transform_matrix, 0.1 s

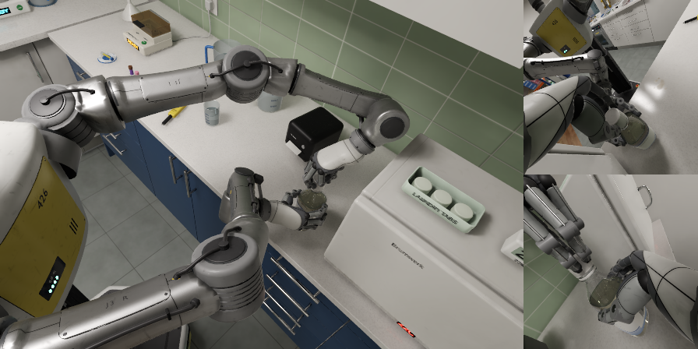R 667 253 122, 65 68 -34, 73 -69 0, 66, tips 12 9 134, 25 91 135, 7 91 135, -11 89 131. L 671 256 214, 0 -1 -100, 96 28 0, 28, tips 15 -26 134, 27 -71 136, 7 -70 135, -11 -47 60. Camera 452 -255 874, 8 62 -78, 100 -1 9
right matrix: 0.235 0.727 0.645 0.667 0.248 -0.687 0.683 0.253 0.940 0.000 -0.342 0.122; gripper: 0.066; thumb: 0.012 0.009 0.134; index: 0.025 0.091 0.135; middle: 0.007 0.091 0.135; ring: -0.011 0.089 0.131
left matrix: -0.276 0.961 0.004 0.671 0.961 0.276 -0.014 0.256 -0.015 0.000 -1.000 0.214; gripper: 0.028; thumb: 0.015 -0.026 0.134; index: 0.027 -0.071 0.136; middle: 0.007 -0.070 0.135; ring: -0.011 -0.047 0.060

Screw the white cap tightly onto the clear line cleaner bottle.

right matrix: 0.235 0.729 0.643 0.666 0.249 -0.685 0.685 0.253 0.940 -0.001 -0.342 0.122; gripper: 0.052; thumb: 0.012 0.047 0.127; index: 0.024 0.070 0.133; middle: 0.006 0.079 0.133; ring: -0.010 0.083 0.130
left matrix: 0.190 0.982 0.000 0.670 0.982 -0.190 -0.004 0.256 -0.004 0.001 -1.000 0.212; gripper: 0.013; thumb: 0.018 -0.062 0.121; index: 0.023 -0.050 0.129; middle: 0.006 -0.055 0.129; ring: -0.011 -0.046 0.060
